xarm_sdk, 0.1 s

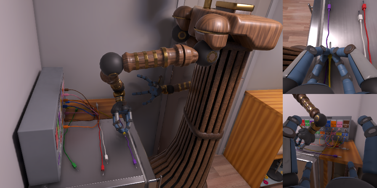R 318 -181 155, 88 45 17, 44 -59 -68, 195, tips 0 -110 179, 109 0 179, 0 109 179, -109 0 179. L 441 169 41, -17 69 -70, 57 65 50, 10, tips 0 13 176, 11 0 175, 4 -17 178, -17 4 177. Base. Camera 485 1170 810, -11 -88 -45, -99 7 10
right.set_servo_cartesian([318.2, -181.2, 155.0, -75.8, -45.5, -73.0])
right.set_gripper_position(850)
right.move_thumb(0.0, -109.6, 178.9)
right.move_index(109.4, 0.0, 179.0)
right.move_middle(0.0, 109.4, 179.0)
right.move_ring(-109.4, 0.0, 179.0)
left.set_servo_cartesian([441.5, 168.7, 41.2, 144.4, -30.3, 158.8])
left.set_gripper_position(41)
left.move_thumb(0.0, 12.6, 175.7)
left.move_index(10.8, -0.2, 175.2)
left.move_middle(4.1, -16.5, 177.7)
left.move_ring(-16.8, 4.3, 177.4)
base.move(0.0, 0.0, 0.0)

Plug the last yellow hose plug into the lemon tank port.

right.set_servo_cartesian([318.2, -181.3, 154.9, -75.8, -45.5, -73.0])
left.set_servo_cartesian([442.7, 164.6, 63.0, 144.3, -30.4, 158.8])
left.set_gripper_position(45)
left.move_thumb(0.0, 15.5, 177.6)
left.move_index(13.7, -0.2, 177.1)
left.move_middle(0.0, -14.4, 176.6)
left.move_ring(-14.8, 0.3, 177.3)
